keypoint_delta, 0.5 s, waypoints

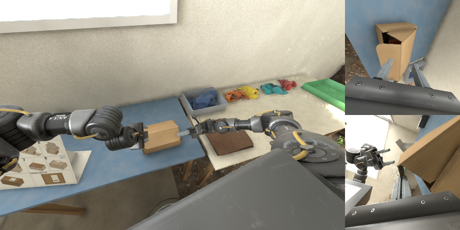R 37 573 370, -95 0 -30, -16 83 53, 2. L -138 501 327, 17 79 60, -9 -59 80, 52. Base. Camera 1519, 0 74 68, 100 0 0

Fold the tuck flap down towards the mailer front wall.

R499504504500504501500494500 L560521512493512492518499489
